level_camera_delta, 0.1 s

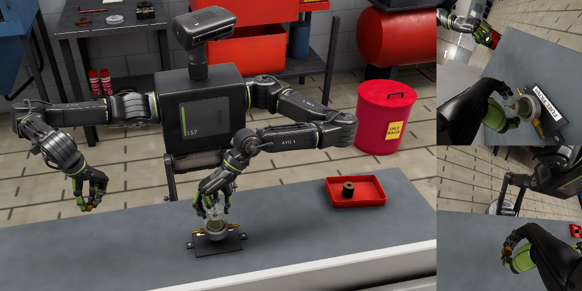R -387 795 807, -9 94 -33, 42 34 84, 17, tips 15 30 124, 24 62 125, 6 62 125, -10 43 56, -22 42 51. L -41 842 815, 5 94 -33, 99 0 14, 47, tips 15 -15 124, 24 -77 125, 6 -78 125, -10 -43 56, -22 -42 51. Base. Camera 967, -2 60 80, 100 4 0

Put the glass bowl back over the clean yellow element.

R500500500500500500485t501513496i499492498m500494498r500500500l500500501 L500505500500500500485t502480497i499511498m500509498r500501500l500500500
